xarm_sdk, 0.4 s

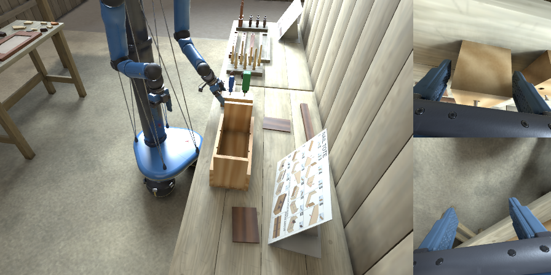R 329 -243 160, 12 -1 -99, 0 100 -1, 80. L 396 188 42, 49 30 -82, -52 85 0, 92. Base. Camera 1162 -901 993, -46 55 -69, 77 64 -1
right.set_servo_cartesian([329.0, -243.2, 159.5, -179.3, 7.1, 180.0])
right.set_gripper_position(724)
left.set_servo_cartesian([395.5, 188.2, 42.2, -180.0, 35.0, -148.5])
left.set_gripper_position(835)
base.move(0.0, 0.0, 0.0)

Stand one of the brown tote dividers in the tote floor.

right.set_servo_cartesian([329.2, -243.2, 159.5, -179.3, 7.0, 180.0])
left.set_servo_cartesian([391.1, 185.9, 49.1, -180.0, 34.9, -148.6])
base.move(0.0, -0.1, 0.0)
